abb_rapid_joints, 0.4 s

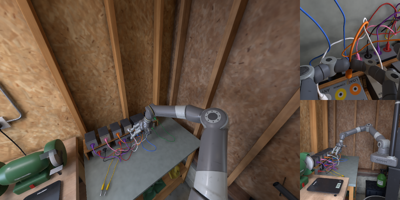R joints 39 57 70 98 -65 62 -75, 650 149 157, 10 29 -95, -20 94 26, 0, tips 0 -13 157, 30 94 176, 0 9 160, -30 95 176. Torso joints 752. Base. Camera 30 146 847, 86 -9 -50, -11 -99 0
MoveAbsJ [39.2,56.6,70.4,98.0,-65.1,62.2,-75.2], vmax, fine, tool0;
g_MoveTo 0.0;
Set_thumb [0.0,-13.0,157.4];
Set_index [30.3,94.0,176.2];
Set_middle [0.0,9.4,159.6];
Set_ring [-30.3,94.8,176.2];
Set_torso [751.9];
Set_base [0.0,0.0,0.0];

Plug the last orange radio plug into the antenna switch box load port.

MoveAbsJ [34.4,62.4,69.7,87.2,-65.2,70.3,-98.6], vmax, fine, tool0;
Set_thumb [0.0,-0.5,149.6];
Set_index [30.3,94.1,176.2];
Set_middle [0.0,-10.4,146.7];
Set_ring [-30.3,94.7,175.8];
Set_base [0.1,0.0,0.0];
